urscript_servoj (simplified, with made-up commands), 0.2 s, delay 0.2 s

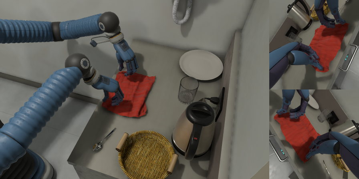R joints 96 -9 -91 86 -125 76 -110, 619 410 809, -4 -2 -100, 87 48 -5, 22, tips 15 23 144, 23 60 142, 6 60 142, -11 61 137. L joints 12 57 19 116 65 -88 0, 588 589 806, -5 1 -100, -97 25 5, 26, tips 15 -21 145, 23 -62 142, 6 -63 142, -11 -63 137. Torso joints 233. Camera 1013 -76 1613, -31 56 -77, 88 48 -1
right: servoj([1.6743, -0.1520, -1.5909, 1.5007, -2.1758, 1.3197, -1.9139])
right: rq_move(207)
right: set_thumb([0.015, 0.023, 0.144])
right: set_index([0.023, 0.060, 0.142])
right: set_middle([0.006, 0.060, 0.142])
right: set_ring([-0.011, 0.061, 0.137])
left: servoj([0.2040, 0.9883, 0.3234, 2.0240, 1.1346, -1.5280, -0.0046])
left: rq_move(197)
left: set_thumb([0.015, -0.021, 0.145])
left: set_index([0.023, -0.062, 0.142])
left: set_middle([0.006, -0.063, 0.142])
left: set_ring([-0.011, -0.063, 0.137])
set_torso([0.233])

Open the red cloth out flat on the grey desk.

right: servoj([1.6884, -0.1920, -1.5755, 1.2949, -2.1188, 1.2524, -2.0566])
right: rq_move(206)
right: set_middle([0.006, 0.060, 0.143])
right: set_ring([-0.011, 0.062, 0.137])
left: servoj([0.4145, 1.0132, 0.1344, 1.8939, 1.0565, -1.5138, 0.0949])
left: rq_move(204)
left: set_thumb([0.015, -0.022, 0.145])
left: set_index([0.023, -0.060, 0.142])
left: set_middle([0.006, -0.061, 0.142])
left: set_ring([-0.011, -0.060, 0.137])
